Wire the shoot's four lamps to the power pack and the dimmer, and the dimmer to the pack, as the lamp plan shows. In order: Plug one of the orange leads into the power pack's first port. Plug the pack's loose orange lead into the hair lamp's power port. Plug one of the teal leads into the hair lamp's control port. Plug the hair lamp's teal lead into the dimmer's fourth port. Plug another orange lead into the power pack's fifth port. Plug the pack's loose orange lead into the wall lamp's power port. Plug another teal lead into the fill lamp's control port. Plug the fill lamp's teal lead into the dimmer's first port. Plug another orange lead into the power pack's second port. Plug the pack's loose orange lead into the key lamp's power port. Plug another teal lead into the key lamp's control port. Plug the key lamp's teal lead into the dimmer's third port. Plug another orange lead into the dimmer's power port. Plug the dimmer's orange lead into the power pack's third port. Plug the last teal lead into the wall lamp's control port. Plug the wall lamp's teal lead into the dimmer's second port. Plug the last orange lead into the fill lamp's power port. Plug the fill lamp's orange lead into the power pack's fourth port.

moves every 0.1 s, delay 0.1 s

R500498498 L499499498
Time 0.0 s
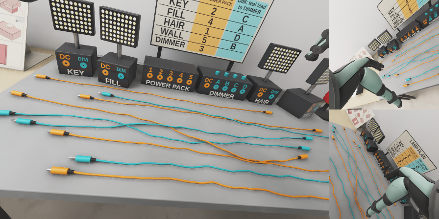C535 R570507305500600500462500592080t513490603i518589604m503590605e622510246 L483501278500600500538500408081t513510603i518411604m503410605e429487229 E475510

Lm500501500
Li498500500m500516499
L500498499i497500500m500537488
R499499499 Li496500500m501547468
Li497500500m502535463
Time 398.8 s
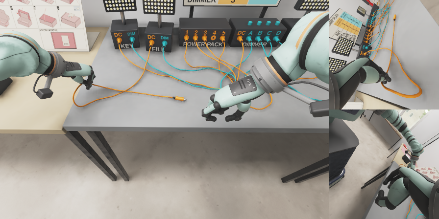C552 R531573298500600500400500501009t514524590i515555592m505536563e614558270 L437591344485597520421500438000t510454602i517465603m503459605e380543264 E500534

L494505500t507480488i499510494m501506495
Lt504505499i501492501m500493499
Lt503522502i501481502m500485501
Lt504524503i501480503m500486502
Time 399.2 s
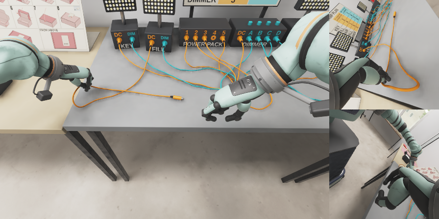C552 R531573298500600500400500501009t514524590i515555592m505536563e614558270 L435594344485597518423500436000t510454601i517462602m502456603e380545263 E500534

Lt503528504i501481503m500487501
Lt502516502i500489501m501494500
Lt500506500
Lm501500500
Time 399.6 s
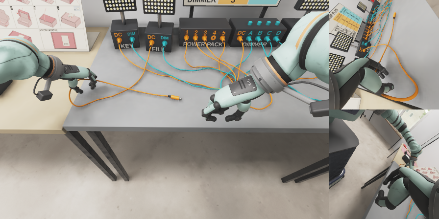C552 R531573298500600500400500501009t514524590i515555592m505536563e614558270 L435593344485597518423500436026t513480604i518442605m503441605e380545263 E500534

hold
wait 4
L501498499
L502498499
hold
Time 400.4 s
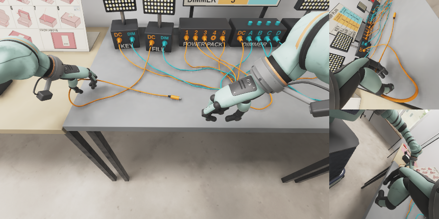C552 R531573298500600500400500501009t514524590i515555592m505536563e614558270 L435593344485597518423500436026t513480604i518441605m504441605e380545263 E500534

hold
hold
L499498501499506500500t500506500i500494500m500493500
L499497503498513499500t500512500i500488500m500488500
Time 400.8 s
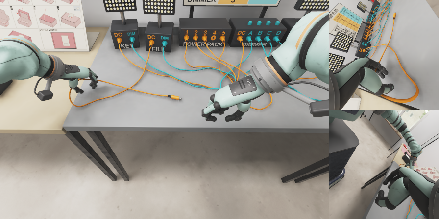C552 R531573298500600500400500501009t514524590i515555592m505536563e614558270 L435593344485597518422500437027t513480604i518441605m504441605e380545264 E500534

L500497503497515499500t500517500i500484500m500484500
L500497503497516499500t500518500i500483500m500483500
L499496503498516499500t500515500i500486500m500486500
L499496502498516498500
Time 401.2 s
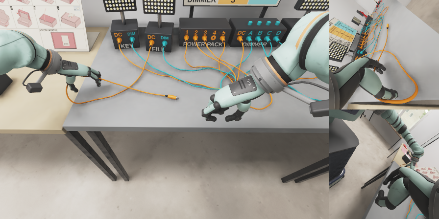C552 R531573298500600500400500501009t514524590i515555592m505536563e614558270 L435593346491598517410499457064t513499604i518422605m504422605e382547266 E500534

L499495502497515499500
L500494502497515499500
L500490502497513499500
L500485501498510499500
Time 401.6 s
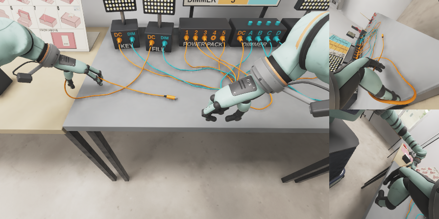C552 R531573298500600500400500501009t514524590i515555592m505536563e614557270 L435591348497599514402500479077t513505604i518416605m504416605e386549271 E500534

L500483500499506500500
L500483500499504500500
L501484499499503500500
L501484499499503500500
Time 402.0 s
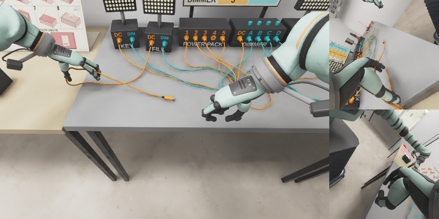C552 R531573298500600500400500501009t514524590i515555592m505536563e614557270 L435584348499599512401500489077t513505604i518416605m504416605e388547274 E500534

L500484499499503500500
L500485499499503500500
L500491499
L501496499
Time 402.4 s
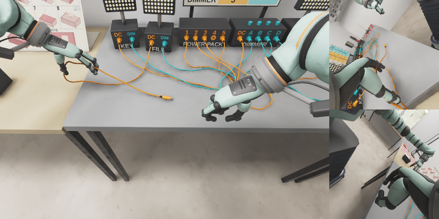C552 R531573298500600500400500501009t514524590i515555592m505536563e614558270 L435578348499599511400500493077t513505604i518416605m504416605e390545275 E500534

L500498499
hold
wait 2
Lt513492502i500494498m500497500
Lt539469496i501482492m500488499
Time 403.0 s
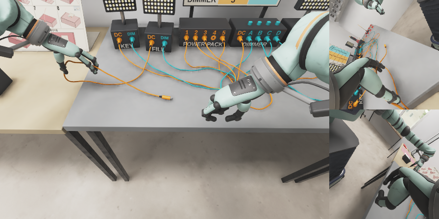C552 R531573298500600500400500501009t514524590i515555592m505536563e614557270 L435578348499599511400500493077t513505604i518416605m504416605e391544276 E500534

Lt548445482i503472484m500472493
Lt531431465i504474482m500466486
Lt498435462m500473486
Lm500483487
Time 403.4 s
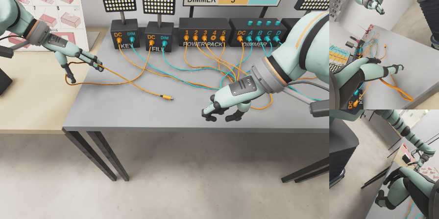C552 R531573298500600500400500501009t514524590i515555592m505536563e614557270 L435578348499599511400500493053t564455589i521390591m503389599e391544276 E500534

Lt483480488i501494494
Lt491494498i500496496m500496495
Lt495498500
hold
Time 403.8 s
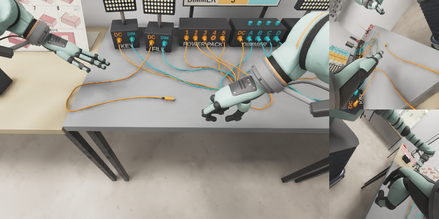C552 R531573298500600500400500501009t514524590i515555592m505536563e614557270 L435578348499599511400500493025t549414563i523380582m503372586e391544276 E500534

Lt499499500m500499500
Lt508506503i498504504m500505506
Lt519527517i495513513m500540521
Lt510553532i492522518m500578507
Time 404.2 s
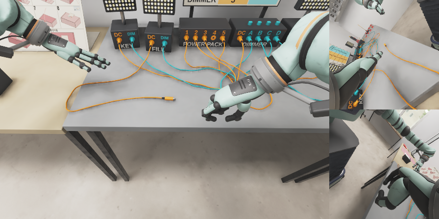C552 R531573298500600500400500501009t514524590i515555592m505536563e614557270 L435578348499599511400500493026t549415564i522381583m503372587e391544276 E500534

Lt482573537i493522515m502580472
Lt453569526i496520511m502549461
hold
Lt475527499i499504502
